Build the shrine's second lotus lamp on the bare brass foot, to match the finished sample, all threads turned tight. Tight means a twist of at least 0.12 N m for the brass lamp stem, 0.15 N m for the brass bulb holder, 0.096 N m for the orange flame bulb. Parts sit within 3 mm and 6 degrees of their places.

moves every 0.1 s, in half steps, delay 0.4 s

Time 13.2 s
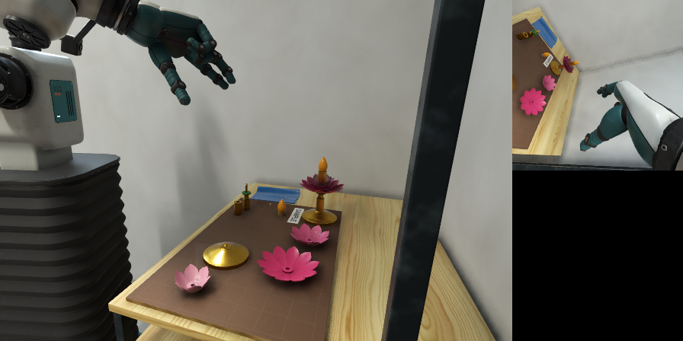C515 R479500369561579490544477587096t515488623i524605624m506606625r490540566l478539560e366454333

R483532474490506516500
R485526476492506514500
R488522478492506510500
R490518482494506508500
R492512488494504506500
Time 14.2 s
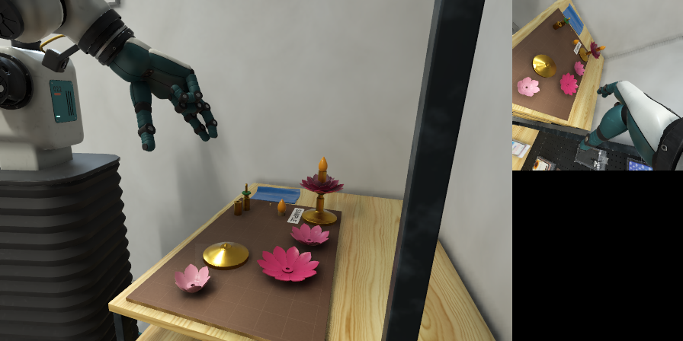C515 R472516356540588475554499584096t515488623i524605624m506606625r490540566l478539560e367456332

R500492506502498498500
R504486510506498494500
R508478514510498488500
R512470516512500484500
R516462518514500480500
R518454518517500476500
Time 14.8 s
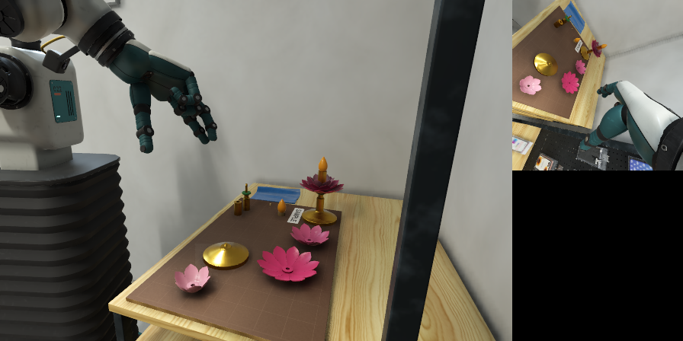C515 R472516356540588475554499584096t515488623i524605624m506606625r490540566l478539560e367457331

R520448516519500472500
R520440512521504468500
R520436504521508468500
R520434498523512465500
R518436490523514467500
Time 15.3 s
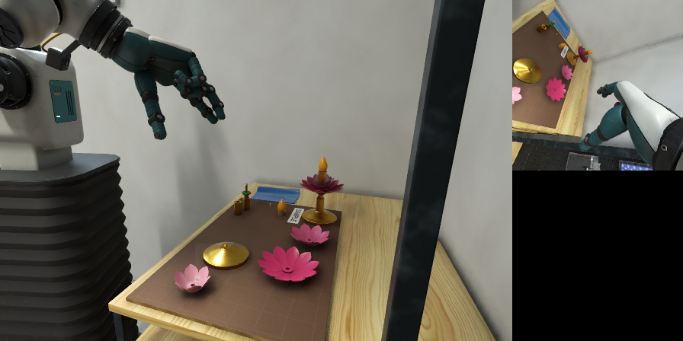C515 R477508360554583486552480583096t515488623i524605624m506606625r490540566l478539560e364461329

R516442480523518469500
R511450472523522473500
R507462468524524477500
R505474466522524486500
R501492468520522494500e492570490
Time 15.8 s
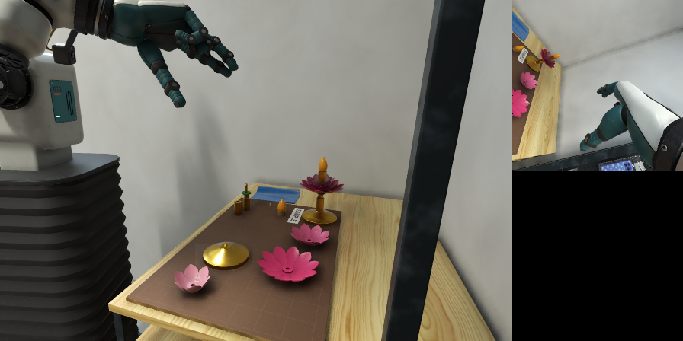C515 R483491359575566495550449570096t515488623i524605624m506606625r490540566l478539560e359471325

R499512474518520502500
R496536482516518510500
R492556488510516520500
R490564496503510526500
R484568502495506532500
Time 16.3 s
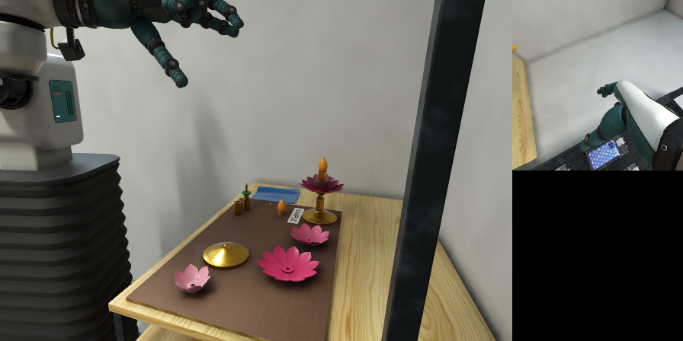C515 R484485351581559492554433552096t515488623i524605624m506606625r490540566l478539560e356486322

R480560500487502532500e512546506
R476546499481498532500e516550506
R474536503477492531500e518542504
R472532509475488529500e518532506
R470530515477482529500e518528504
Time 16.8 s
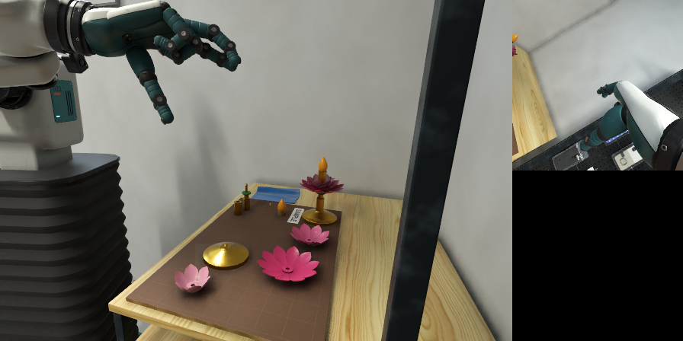C515 R480501348567573487571444543096t515488623i524605624m506606625r490540566l478539560e358501322

R468526521479478526500
R467522525481474524500
R469516527480472522500
R471512527482472520500
R475510527486472516500
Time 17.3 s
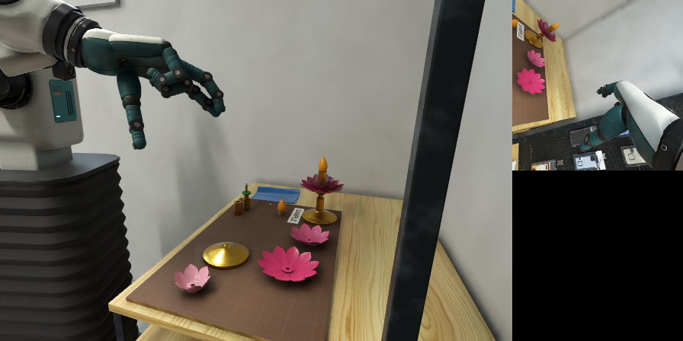C515 R473511349549584477576471558096t515488623i524605624m506606625r490540566l478539560e362510323

R476508523488476514500
R480504518490480510500
R484500516492484508500
R490498512494488506500
R494498510
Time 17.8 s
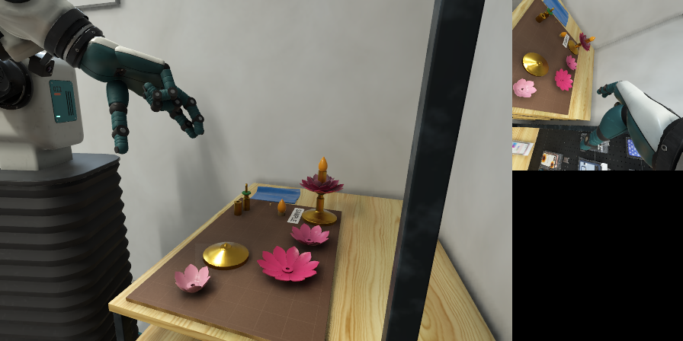C515 R464516354541588475562494578096t515488623i524605624m506606625r490540566l478539560e367514325

R500498506498498500500
hold
hold
hold
B498504504
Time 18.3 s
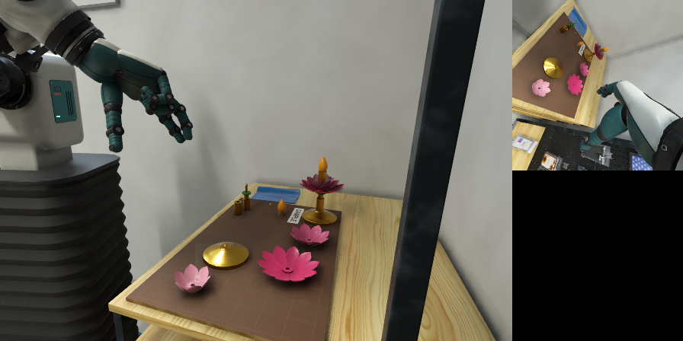C515 R462516357539588475555500584096t515488623i524605624m506606625r490540566l478539560e369516326

B493512515
B485522529
B479531540
B474539549
B470543556
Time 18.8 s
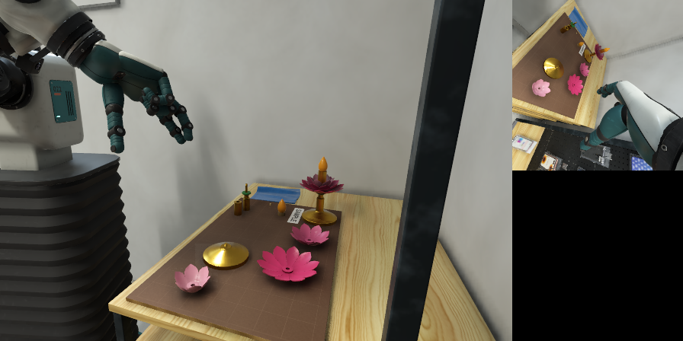C515 R463517362540588476552499585096t515488623i524605624m506606625r490540566l478539560e370516328

B468545559
B470544557
B473540552
R502498498 B477533543
B483525532
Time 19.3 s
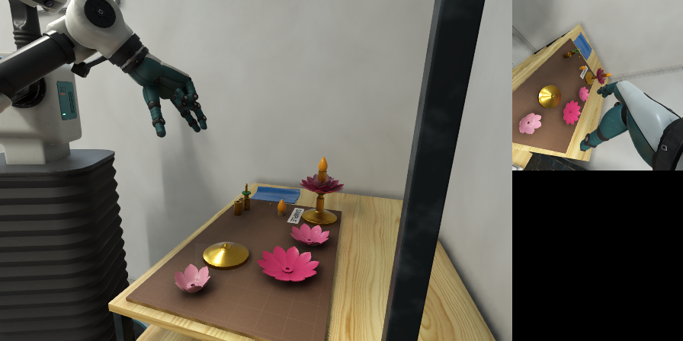C515 R463516402544588482537500593096t515488623i524605624m506606625r490540566l478539560e378516353

B491514518
hold
hold
hold
hold
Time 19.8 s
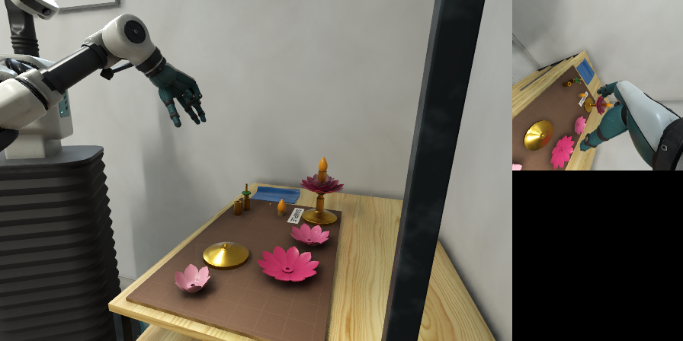C515 R458516434546588488524500597096t515488623i524605624m506606625r490540566l478539560e381515373

hold
hold
hold
hold
hold
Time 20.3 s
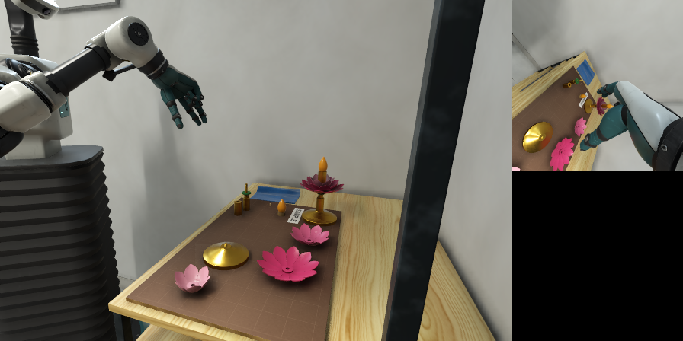C515 R459517433546588489524500597096t515488623i524605624m506606625r490540566l478539560e381516373

R508504516502506498500t500510501i500486501m500489500
R517510534502512494500t500512501i500485501m500488500
R527520551506520492500t500513501i500487500m500488500
R533528557506526490500t500512500i500489500m500488500
R535536559510532490500t500513500i500488500m500488500
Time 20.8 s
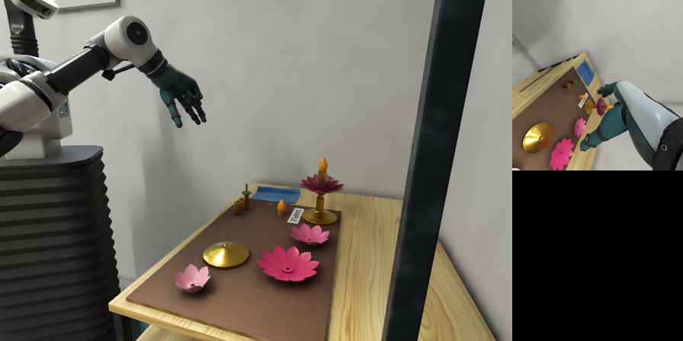C515 R459517434546588488526499596091t515493624i524597626m506601625r490540566l478539560e382517374

R533538561512534490500t500512500i500494500m500488500
R533538559514536492500t500505500i500495500m500495500
R531540559516536494500t500504500m500495500
R531540555518536500500t500499500i500499500m500499500
R531540553518536504500t500509499i500496499m500494499r500500499l501500499
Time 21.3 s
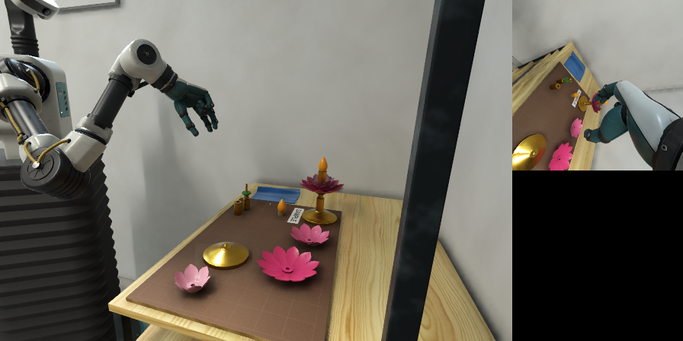C515 R467524446550586485545489589057t515511624i524581625m506584625r490540566l478539560e394548408

R533538551518536508500t500501500i500499500m500499500r500499500l501500500
R533538551518536510500t501510499i500494500m500494499r500500499l500500499
R533538551518534510500t500498500i500501500m500501500r500500501l500500501
R531538549518534510500
R531538547520534510500i500503500
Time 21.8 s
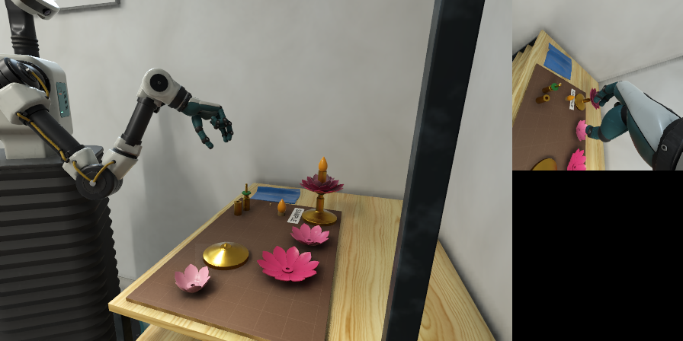C515 R475535459544589485569478569045t515517624i524577625m506577625r490540566l479539559e392559445

R531538547520534512500
R529540547518532516500
R529540545516530520500
R529540545514530522500
R531540543514530522500
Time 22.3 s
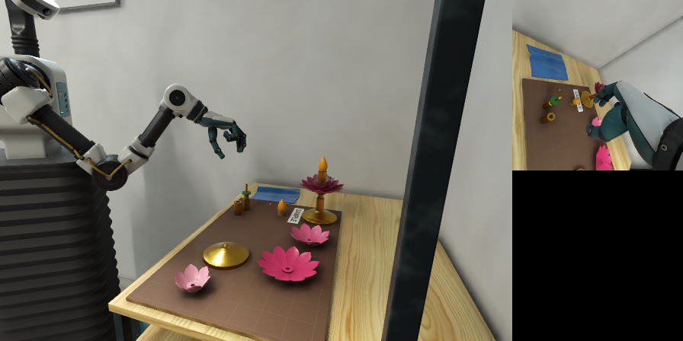C515 R483545471531595489588476542047t515516624i524578625m506578625r490540566l479539560e390558463

R529548545512530522500
R529554543510530522500
R523556536508526520500
R512554522506518514500
R504540510504510506500
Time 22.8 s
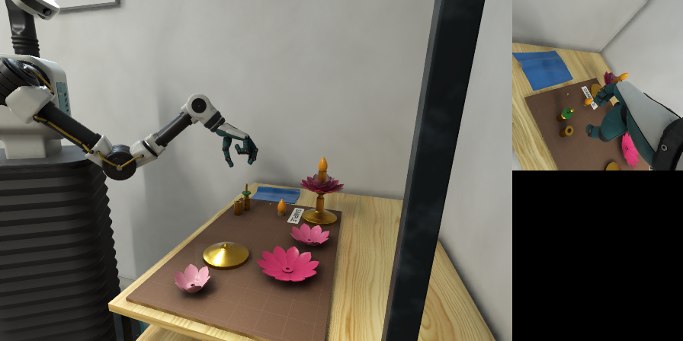C515 R490556482511599496598490516048t515515624i524578625m506578625r490540566l479539560e394551471

hold
R498500500
hold
hold
hold
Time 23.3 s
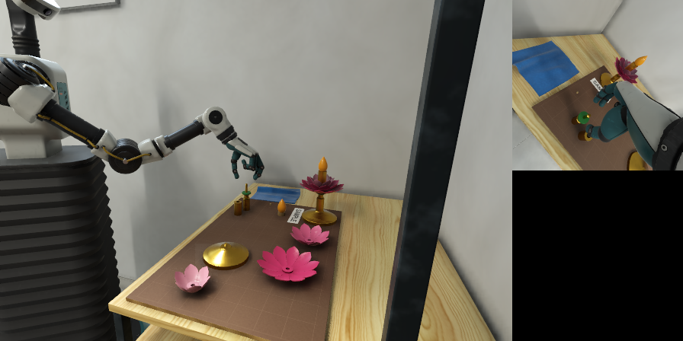C515 R493568487500600500600500502048t515515624i524578625m506578625r490540566l479539560e396548473

hold
R496496500
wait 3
R496510502
R496528502
R496552502
